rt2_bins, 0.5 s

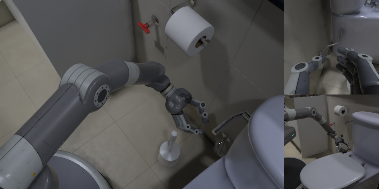R 567 457 315, 74 -47 -48, -56 -82 -7, 32, tips 0 -29 176, 30 26 178, 0 26 178, -30 26 178. Camera 414 70 1297, -8 45 -89, 99 13 -3

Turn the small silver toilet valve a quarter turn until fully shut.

0 128 128 91 128 128 128 202 128 128 128 128 128 128 128 128 128 128 128 128
